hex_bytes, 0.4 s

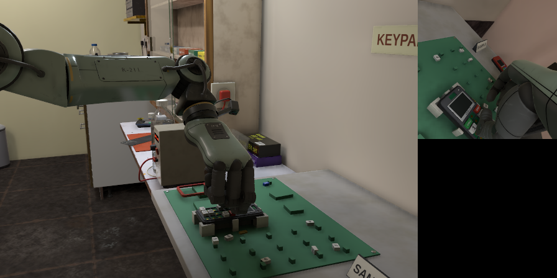R 31 304 646, -3 99 -11, 48 -8 -87, 7, tips 22 37 129, 24 74 130, 8 52 89, -13 48 79. Base. Camera 342, 0 26 97, 100 1 0

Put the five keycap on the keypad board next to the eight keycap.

79686880F814797482F0E800800800800800800800800800800800800800800800
